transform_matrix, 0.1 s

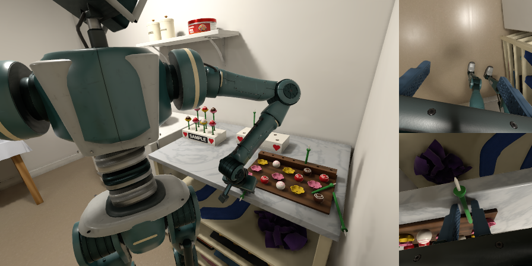R -27 -389 17, 31 -50 -81, 84 54 0, 19. L 473 317 269, 0 0 -100, 0 -100 0, 110. Base. Camera -513 -33 508, 87 -32 -38, -38 -92 -8
right matrix: -0.433 0.844 0.315 -0.027 0.680 0.536 -0.501 -0.389 -0.592 -0.003 -0.806 0.017; gripper: 0.019
left matrix: 1.000 0.001 0.000 0.473 0.001 -1.000 0.000 0.317 0.000 0.000 -1.000 0.269; gripper: 0.110
base: 0.000 0.000 0.000

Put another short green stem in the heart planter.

right matrix: -0.434 0.844 0.315 -0.027 0.680 0.536 -0.500 -0.389 -0.591 -0.003 -0.807 0.017; gripper: 0.000
